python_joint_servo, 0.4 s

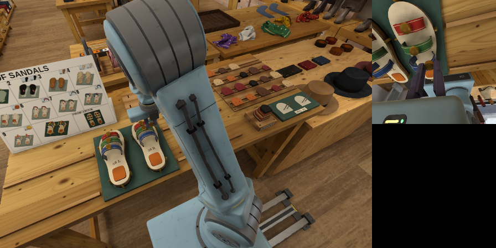R joints -37 22 -33 121 -150 -48 5, 460 73 110, 1 0 -100, 0 -100 0, 17. Torso joints 515. Base. Camera 9 151 626, 58 -28 -77, -43 -90 0
arm.servo_j([-0.646, 0.378, -0.571, 2.114, -2.615, -0.840, 0.093])
arm.gripper.move(0.017)
torso.move(0.515)
base.move(0.000, 0.000, 0.000)

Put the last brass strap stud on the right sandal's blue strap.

arm.servo_j([-0.738, 0.334, -0.581, 2.150, -2.643, -0.844, 0.193])
arm.gripper.move(0.000)
